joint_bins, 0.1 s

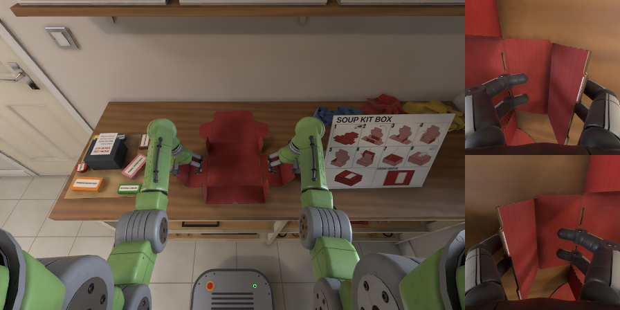R joints 6 -2 56 45 55 -124 -52, 536 -199 21, 0 19 -98, -1 98 19, 44, tips 18 -30 131, 18 30 131, -18 30 131, -18 -30 130. L joints 4 -5 60 43 53 -122 -50, 532 178 19, 0 -19 -98, -1 98 -19, 44, tips 18 30 131, 18 -29 131, -18 -29 131, -18 30 131. Torso joints 771. Base. Head 0 55. Camera 106 0 747, 57 0 -82, 0 -100 0

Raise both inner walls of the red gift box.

126 128 125 128 125 133 127 88 128 128 128 128 128 128 128 128 128 128 128 128 126 128 125 129 124 134 126 88 128 128 128 128 128 128 128 128 128 128 128 128 128 128 128 128 128 128
